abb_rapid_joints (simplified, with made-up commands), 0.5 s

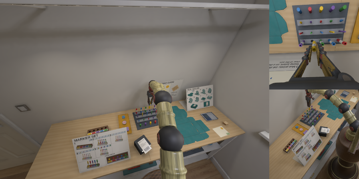R joints 23 58 10 49 0 63 -16, 779 -314 178, 1 0 -100, 12 99 0, 15. Torso joints 360. Base. Camera 65 154 1016, 75 -28 -60, -35 -94 0
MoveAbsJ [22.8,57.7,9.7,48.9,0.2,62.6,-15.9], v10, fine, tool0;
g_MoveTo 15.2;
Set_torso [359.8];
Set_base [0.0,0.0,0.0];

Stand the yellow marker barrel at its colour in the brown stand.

MoveAbsJ [16.2,42.6,17.0,65.6,0.1,54.2,-9.3], v300, fine, tool0;
g_MoveTo 0.0;
